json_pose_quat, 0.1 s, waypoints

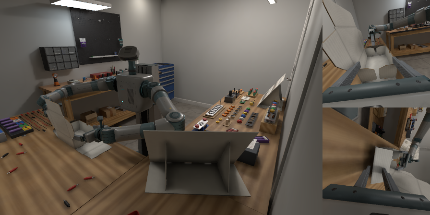R 584 -173 48, 1 85 -52, 1 52 85, 45. L 572 98 83, -2 -97 -24, -100 2 0, 122. Base. Camera 1009 987 569, -75 -55 -36, -59 81 -1
{"right": {"position": [0.584, -0.173, 0.048], "rotation": [0.002, 0.006, 0.873, 0.488], "gripper": 0.045}, "left": {"position": [0.572, 0.098, 0.083], "rotation": [0.440, 0.552, -0.561, 0.432], "gripper": 0.122}, "base": [0.000, 0.000, 0.000]}

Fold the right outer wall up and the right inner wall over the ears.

{"right": {"position": [0.586, -0.126, 0.077], "rotation": [-0.001, 0.006, 0.938, 0.348]}, "left": {"position": [0.573, 0.097, 0.068], "rotation": [0.433, 0.557, -0.568, 0.423], "gripper": 0.123}}
